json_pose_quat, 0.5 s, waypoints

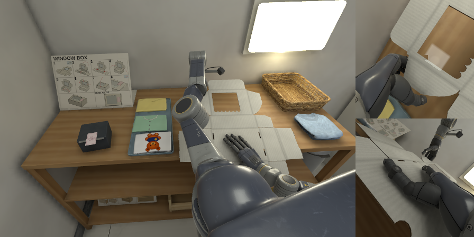R 439 23 733, 61 24 -75, 65 39 65, 81, tips 109 51 62, 27 143 96, 4 152 104, -18 144 99, -39 125 83. L 707 142 878, -27 12 -96, -87 39 30, 76, tips 15 -2 124, 20 -93 125, 4 -92 125, -12 -93 122, -28 -93 108. Base. Camera -40 300 1400, 76 -4 -65, -7 -100 -2
{"right": {"position": [0.439, 0.023, 0.733], "rotation": [0.217, 0.480, 0.804, 0.277], "gripper": 0.081, "thumb": [0.109, 0.051, 0.062], "index": [0.027, 0.143, 0.096], "middle": [0.004, 0.152, 0.104], "ring": [-0.018, 0.144, 0.099], "little": [-0.039, 0.125, 0.083]}, "left": {"position": [0.707, 0.142, 0.878], "rotation": [0.082, 0.537, -0.830, -0.125], "gripper": 0.076, "thumb": [0.015, -0.002, 0.124], "index": [0.020, -0.093, 0.125], "middle": [0.004, -0.092, 0.125], "ring": [-0.012, -0.093, 0.122], "little": [-0.028, -0.093, 0.108]}, "base": [0.000, 0.000, 0.000]}

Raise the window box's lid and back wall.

{"right": {"position": [0.430, 0.020, 0.726], "rotation": [0.130, 0.507, 0.826, 0.209], "gripper": 0.083, "thumb": [0.113, 0.052, 0.050], "index": [0.027, 0.143, 0.097], "middle": [0.005, 0.157, 0.097], "ring": [-0.018, 0.149, 0.091], "little": [-0.041, 0.126, 0.081]}, "left": {"position": [0.699, 0.141, 0.888], "rotation": [0.083, 0.535, -0.831, -0.127], "gripper": 0.074, "index": [0.021, -0.091, 0.125], "ring": [-0.012, -0.092, 0.122], "little": [-0.027, -0.094, 0.107]}}
